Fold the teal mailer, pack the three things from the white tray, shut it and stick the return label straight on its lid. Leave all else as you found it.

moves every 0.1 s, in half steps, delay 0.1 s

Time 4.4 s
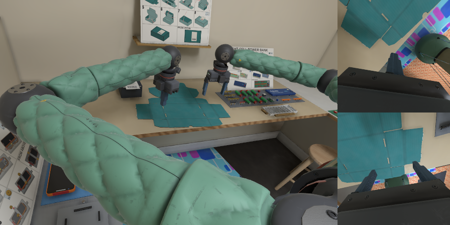C534 R571621488500600500596500529100e695572459 L508619444500600500567500426000e432569343

R461530520500508500500 L560514494502538499500e527510535
R464534517502508499500 L556514495502538499500e527510534
R467540515503508501500 L552518496500538500500e526514532
R473546514 L546524494499536498500e523518526
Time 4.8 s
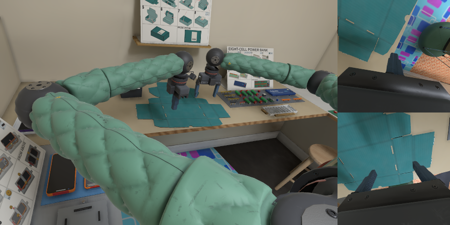C534 R563629493500600500597500523100e687575462 L521623444500600500544500410000e436570349

R480548508500502500500 L540528495499534498500
R485548506 L535536498500528500500
R490548503 L532558497500516500500
R496544500 L528576497
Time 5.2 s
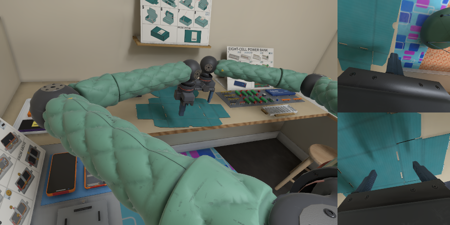C534 R559640495501600500598500521100e681580462 L530631444500600499522499402000e441574353

R499532498 L515580494
R499522498 L504568495502500499500
R499510498 L500540496
R500502496 L504512498
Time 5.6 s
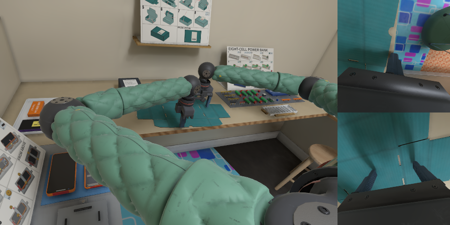C534 R559647496500600500598500521100e680584462 L532647443500600499521499402000e443583354

R501498497 L504498498
hold
hold
hold
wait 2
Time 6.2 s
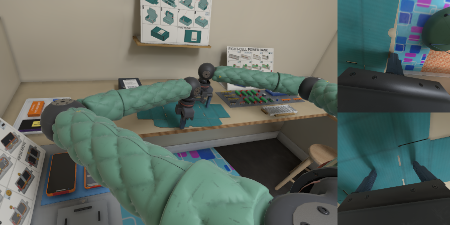C534 R559648496500600500598500521100e681584462 L533648443500600500521500402000e444584354

R499494494 L500494496
R499492494
L500494496
hold
hold
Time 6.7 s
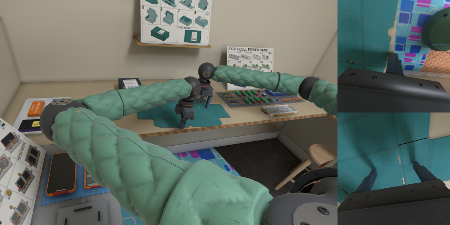C534 R559647495500600500598500521100e681584462 L533647443500600500521500402000e443584354

R500504500 L500508500
R499512503 L500516504501500502500
R501516502 L500518504e509508509
R500512500501500502500 L499510503
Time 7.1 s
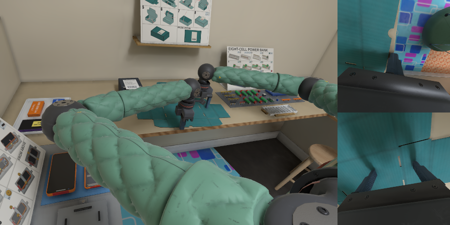C534 R559649496500600500598500521100e680584462 L533649444500600500521500402000e444585354

R501514497 L496504502
R501518497 L497502506
R501520497 L496502509
L497502508503500501500
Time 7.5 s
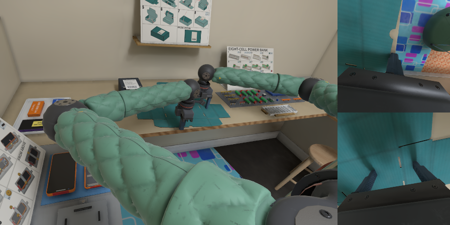C534 R559650496500600501598500521100e680585462 L533650444500600500521500402000e445585355

L498498505508500503500
L497494506517500502500
L497490506528500506500
L499486507535500507500
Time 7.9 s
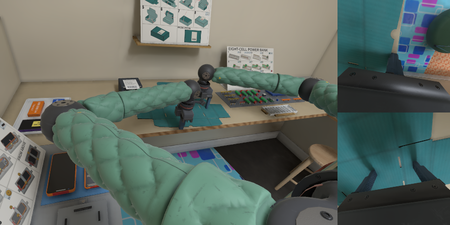C534 R559650496500600500598500520100e680585462 L532650446498600508521508402000e444585354

R500520496 L499480507538500507500
L498478510538500507500
L499474516538500507500
L498472522538500507500e492498489
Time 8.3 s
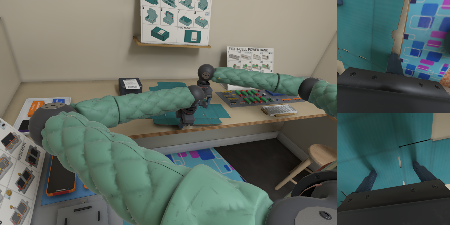C534 R559650496500600500598500520100e680585462 L532647447492594533520534408000e440585350

L497468529530500505500
L497466533517502502500
L497468538506502499500
L495472543496500497500
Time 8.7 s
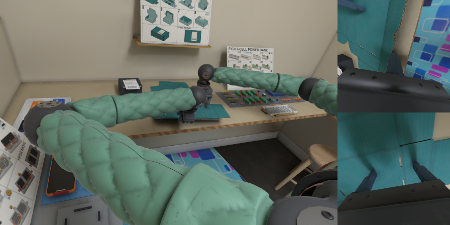C534 R559650497500600501598500520100e680585462 L531641452489587547518549415000e438583348

L490478541489500497500
L489482544487500496500
L488494547485500497500
L487502549486500498500
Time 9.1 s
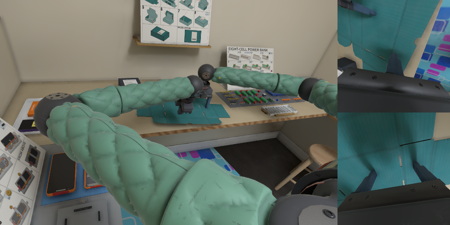C534 R559650497500600501598500520100e680585462 L529638462491591540519541411000e442580353

L490514546490500498500
L490522541495500498500
L493528533e521514518
L494528523
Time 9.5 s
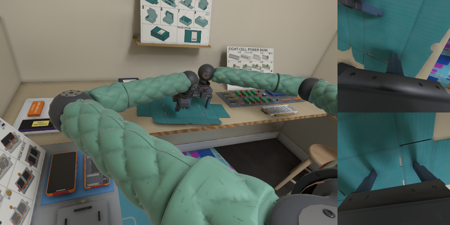C534 R559650497500600501598500520100e680585462 L527642473492594533520534408000e447580359

L498518513
hold
hold
hold
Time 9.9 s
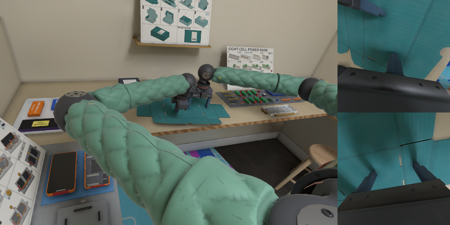C534 R559650497500600501598500520100e680585462 L526646475492594533520534408000e449581361

R500506491 L501494479497502499500
R499494489497498499510 L506492459495502498500
R489490483500504500500 L510490441492502497500
R481490481500508500500 L510488429490502498500
